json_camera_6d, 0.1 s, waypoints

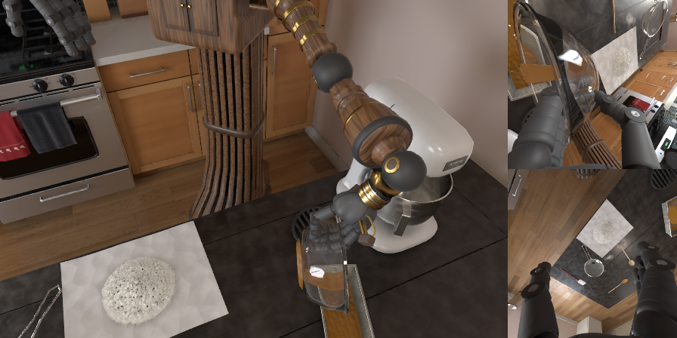R -372 -243 666, 0 71 70, 93 26 -27, 126, tips 0 -75 145, 23 74 147, 0 74 147, -23 74 147. L 140 148 804, -58 62 53, -81 -49 -32, 0, tips 0 10 143, 23 -9 147, 0 -6 146, -23 -7 145. Camera 961, 0 -72 -70
{"right": {"position": [-0.372, -0.243, 0.666], "rotation": [0.378, -0.649, 0.661, 0.926, 0.262, -0.273], "gripper": 0.126, "thumb": [0.000, -0.075, 0.145], "index": [0.023, 0.074, 0.147], "middle": [0.000, 0.074, 0.147], "ring": [-0.023, 0.074, 0.147]}, "left": {"position": [0.140, 0.148, 0.804], "rotation": [-0.065, 0.616, -0.785, -0.813, -0.489, -0.317], "gripper": 0.000, "thumb": [0.000, 0.010, 0.143], "index": [0.023, -0.009, 0.147], "middle": [0.000, -0.006, 0.146], "ring": [-0.023, -0.007, 0.145]}}

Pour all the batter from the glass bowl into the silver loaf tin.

{"right": {"position": [-0.373, -0.244, 0.667], "rotation": [0.378, -0.648, 0.662, 0.926, 0.261, -0.274], "gripper": 0.126, "thumb": [0.000, -0.075, 0.145], "index": [0.023, 0.074, 0.147], "middle": [0.000, 0.074, 0.147], "ring": [-0.023, 0.074, 0.147]}, "left": {"position": [0.148, 0.141, 0.799], "rotation": [0.002, 0.624, -0.781, -0.781, -0.487, -0.391], "gripper": 0.000, "thumb": [0.000, -0.016, 0.127], "index": [0.023, 0.009, 0.138], "middle": [0.000, 0.002, 0.143], "ring": [-0.023, 0.013, 0.133]}}
